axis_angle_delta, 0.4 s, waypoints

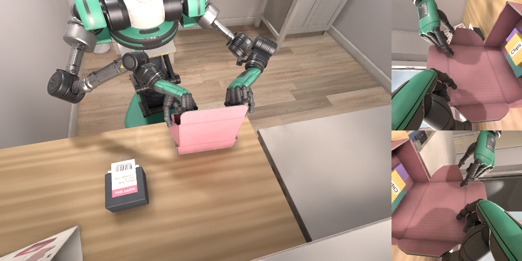R 638 -38 951, 72 -12 -69, 33 93 18, 46, tips 15 5 124, 15 88 126, 6 44 75, -10 40 66, -21 40 59. L 672 154 952, 71 -11 -69, -2 98 -18, 46, tips 15 -5 124, 15 -88 125, 6 -44 74, -10 -40 66, -21 -39 60. Base. Camera 963 -161 1447, -47 25 -84, 39 92 5

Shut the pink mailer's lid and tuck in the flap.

right position: 0.3 -0.7 2.5; rotation: 0.42 -0.32 0.85 15.0; gripper: 4.5; thumb: 0.0 -0.1 0.0; index: 0.0 0.0 0.0; middle: 0.0 0.0 0.0; ring: 0.0 0.0 0.0; little: 0.0 0.0 0.0
left position: 0.2 0.5 2.5; rotation: -0.49 -0.19 -0.85 15.7; gripper: 4.5; thumb: 0.0 0.0 0.0; index: 0.0 0.0 0.0; middle: 0.0 0.0 -0.1; ring: 0.0 0.0 0.0; little: 0.0 0.0 0.1
base: 0.0 0.0 0.0
